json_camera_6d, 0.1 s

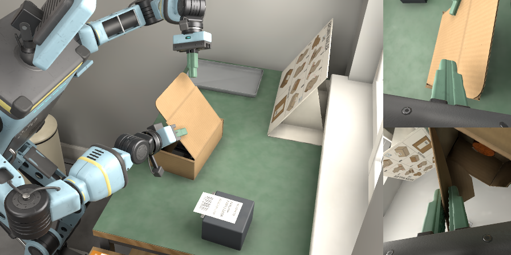R -31 16 1441, 61 -19 77, -70 34 63, 7. L 4 -165 1489, 2 100 -1, -87 2 50, 0. Base. Camera 1046, 2 -78 -62
{"right": {"position": [-0.031, 0.016, 1.441], "rotation": [0.384, 0.920, -0.073, -0.697, 0.341, 0.631], "gripper": 0.007}, "left": {"position": [0.004, -0.165, 1.489], "rotation": [-0.496, 0.003, -0.868, -0.868, 0.022, 0.496], "gripper": 0.000}, "base": [0.000, 0.000, 0.000]}

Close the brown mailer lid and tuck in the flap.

{"right": {"position": [-0.031, 0.017, 1.442], "rotation": [0.393, 0.916, -0.079, -0.688, 0.350, 0.636], "gripper": 0.000}, "left": {"position": [-0.027, -0.140, 1.453], "rotation": [-0.497, -0.001, -0.868, -0.868, 0.023, 0.496], "gripper": 0.000}, "base": [0.000, 0.000, 0.000]}
